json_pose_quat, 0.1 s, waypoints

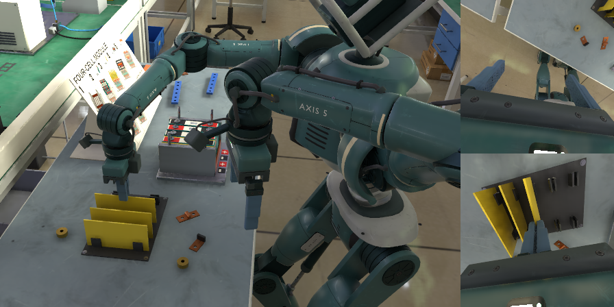R 545 -58 101, 0 1 -100, -27 -96 -1, 2. L 329 257 330, 0 0 -100, 0 -100 0, 110. Base. Camera 475 831 824, -17 -81 -57, -98 18 4
{"right": {"position": [0.545, -0.058, 0.101], "rotation": [0.004, -0.990, 0.138, 0.002], "gripper": 0.002}, "left": {"position": [0.329, 0.257, 0.330], "rotation": [0.000, 1.000, 0.001, 0.000], "gripper": 0.110}, "base": [0.000, 0.000, 0.000]}

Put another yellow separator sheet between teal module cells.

{"right": {"position": [0.538, -0.066, 0.161], "rotation": [0.004, -0.990, 0.139, 0.002], "gripper": 0.000}, "left": {"position": [0.328, 0.257, 0.330]}}
